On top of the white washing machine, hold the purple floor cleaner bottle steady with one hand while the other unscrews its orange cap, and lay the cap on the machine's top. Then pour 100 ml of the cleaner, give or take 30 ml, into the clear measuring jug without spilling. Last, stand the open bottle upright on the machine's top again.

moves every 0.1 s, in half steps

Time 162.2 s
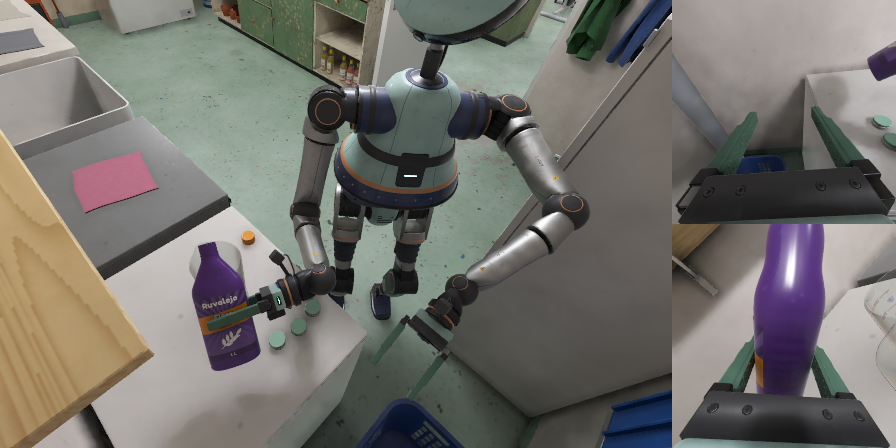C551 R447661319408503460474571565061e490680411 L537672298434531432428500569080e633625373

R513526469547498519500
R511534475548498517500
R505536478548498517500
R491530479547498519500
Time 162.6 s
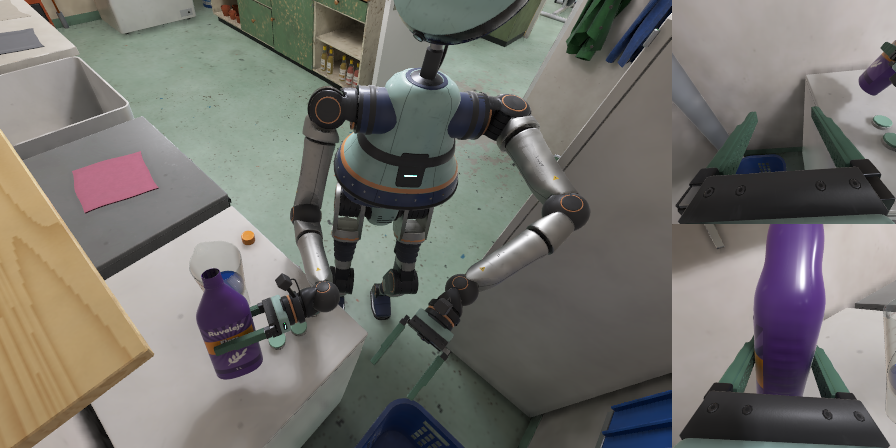C551 R449669313408505461465538586061e490678406 L537672298434531432428500569080e633625373

R480526483545500517500
R473524488540500515500
R477524493532498511500
R480526496521498510500
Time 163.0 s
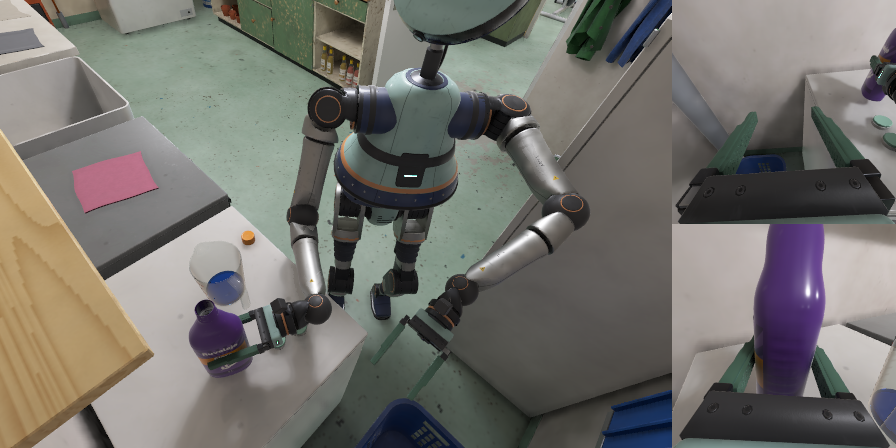C551 R443675311407505462463505593061e488676404 L537672298434531432428500569080e633625373

R491530498510500503500
R497530500504500501500
R500524500
R500514500
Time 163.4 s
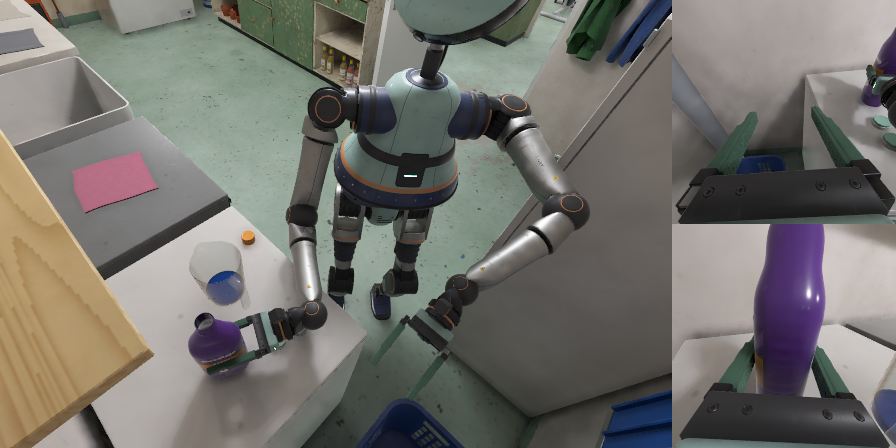C551 R442681310407505462462500593061e488675404 L537672298434531432428500569080e633625373

hold
hold
R502504501
hold
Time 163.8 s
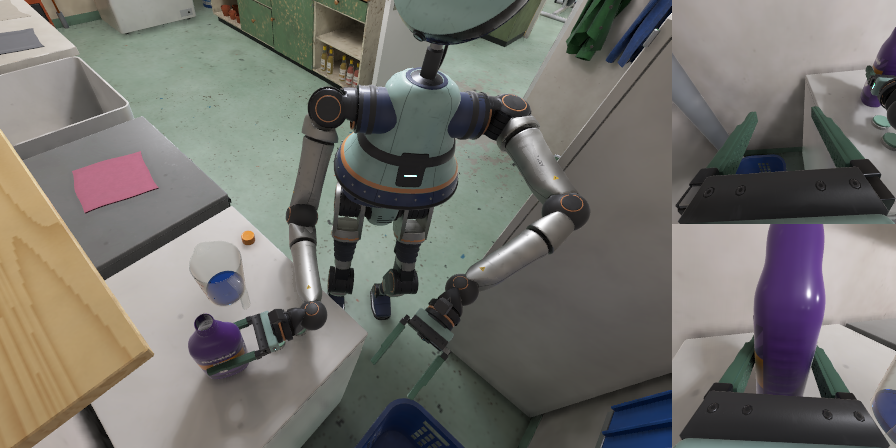C551 R442681310408505462462500593061e488675403 L537672298434531432428500569080e633625373

hold
hold
hold
hold
